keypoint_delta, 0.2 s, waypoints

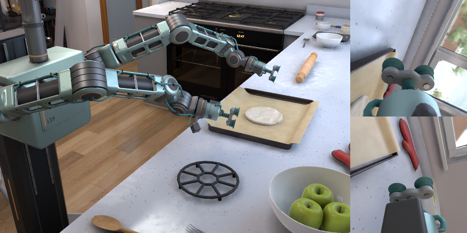R 196 563 1108, 96 21 -16, 19 -97 -17, 40. L 429 568 1527, 89 25 -39, 26 -96 -2, 40. Camera 668, 0 45 89, 100 1 0

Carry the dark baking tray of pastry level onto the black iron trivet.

R501522497506489513502487526 L507525507492480484503482488
